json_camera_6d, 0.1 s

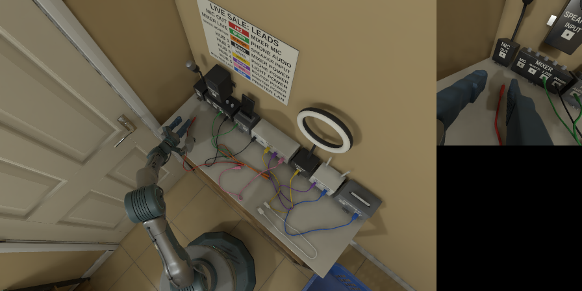R -157 -120 1309, 51 -70 51, 86 34 -38, 40. Base. Camera 2046, -14 -37 -92
{"arm": {"position": [-0.157, -0.120, 1.309], "rotation": [-0.092, -0.632, -0.770, 0.858, 0.342, -0.383], "gripper": 0.040}, "base": [0.000, 0.000, 0.000]}

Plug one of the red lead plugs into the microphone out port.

{"arm": {"position": [-0.157, -0.122, 1.308], "rotation": [-0.093, -0.637, -0.765, 0.858, 0.338, -0.386], "gripper": 0.040}, "base": [0.000, 0.000, 0.000]}
